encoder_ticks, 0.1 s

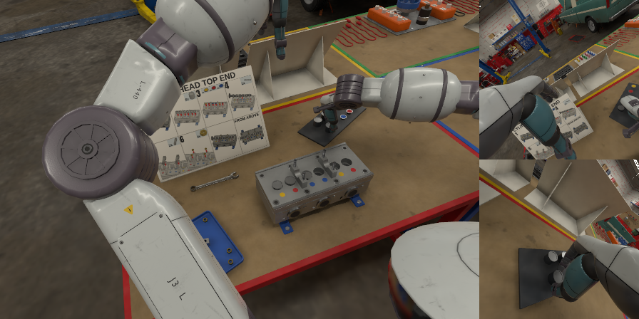R joints 134 50 -101 101 58 -77 67, 841 -279 39, -4 -15 -99, 97 -24 0, 14, tips 21 33 153, 23 83 155, 9 54 93. L joints 156 22 -86 79 85 -91 57, 804 -16 438, 0 0 -100, -100 0 0, 119, tips 22 14 152, 30 -130 154, 6 -130 154. Torso joints 323. Base. Camera 169 248 752, 66 -16 -73, -32 -94 -9
3572,2614,894,3197,2708,1167,2814,14,21,33,153,23,83,155,9,54,93,3828,2297,1065,2950,3019,1012,2699,119,22,14,152,30,-130,154,6,-130,154,323,0,0,2048

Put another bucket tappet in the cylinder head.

3572,2614,893,3197,2708,1168,2814,0,23,50,149,25,66,150,9,54,89,3828,2297,1065,2949,3019,1012,2699,119,22,14,152,30,-130,154,6,-130,154,323,0,0,2048
